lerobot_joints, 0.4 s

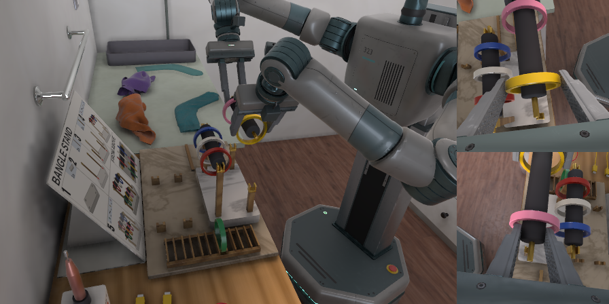R joints 114 51 -103 116 -68 53 -11, 579 -122 274, 19 57 -80, 95 -32 0, 35. L joints 81 23 -56 85 -76 96 -44, 625 18 271, -18 -54 -83, -95 31 0, 79. Torso joints 656. Base. Camera 1071 590 682, -46 -69 -56, -85 53 4
{"right_j1.pos": 113.6, "right_j2.pos": 51.1, "right_j3.pos": -103.0, "right_j4.pos": 115.6, "right_j5.pos": -67.8, "right_j6.pos": 52.5, "right_j7.pos": -11.3, "right_grip.pos": 27, "left_j1.pos": 81.3, "left_j2.pos": 23.4, "left_j3.pos": -55.7, "left_j4.pos": 85.1, "left_j5.pos": -75.7, "left_j6.pos": 96.0, "left_j7.pos": -43.8, "left_grip.pos": 62, "t1.pos": 655.8, "forward.pos": 0.0, "left.pos": 0.0, "turn_left.pos": 0.0}

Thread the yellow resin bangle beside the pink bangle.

{"right_j1.pos": 113.6, "right_j2.pos": 51.2, "right_j3.pos": -103.0, "right_j4.pos": 115.7, "right_j5.pos": -67.7, "right_j6.pos": 52.3, "right_j7.pos": -11.3, "right_grip.pos": 0, "left_j1.pos": 80.8, "left_j2.pos": 18.6, "left_j3.pos": -57.5, "left_j4.pos": 87.9, "left_j5.pos": -78.1, "left_j6.pos": 92.1, "left_j7.pos": -37.9, "left_grip.pos": 54, "t1.pos": 655.9, "forward.pos": 0.0, "left.pos": 0.0, "turn_left.pos": 0.0}
